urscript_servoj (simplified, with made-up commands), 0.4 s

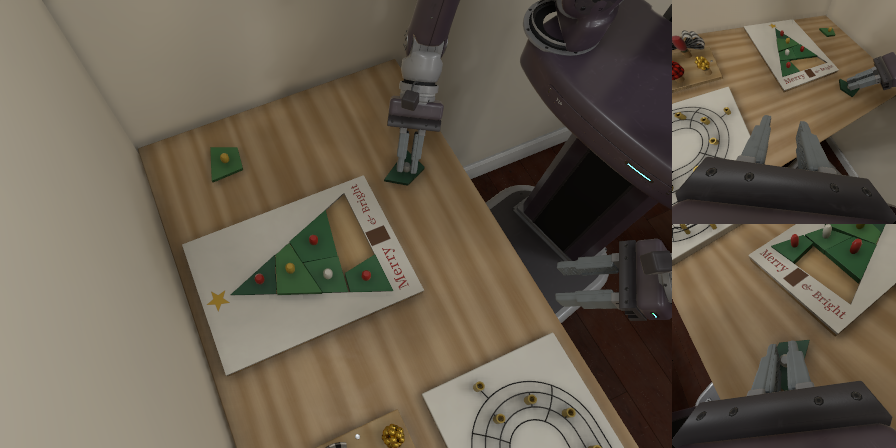R joints 37 3 85 87 93 43 6, 350 -216 32, 49 49 -72, 71 -71 0, 15. L joints 19 6 36 133 107 47 7, 364 128 171, 48 -57 -66, -76 -65 0, 37. Torso joints 709. Camera 771 122 892, -25 -34 -91, -80 60 0
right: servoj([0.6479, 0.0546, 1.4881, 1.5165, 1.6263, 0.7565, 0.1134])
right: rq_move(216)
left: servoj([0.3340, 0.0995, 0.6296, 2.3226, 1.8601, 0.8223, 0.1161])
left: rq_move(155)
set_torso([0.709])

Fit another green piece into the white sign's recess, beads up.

right: servoj([0.4792, -0.0723, 1.3169, 1.6789, 1.7108, 0.6177, 0.4040])
right: rq_move(255)
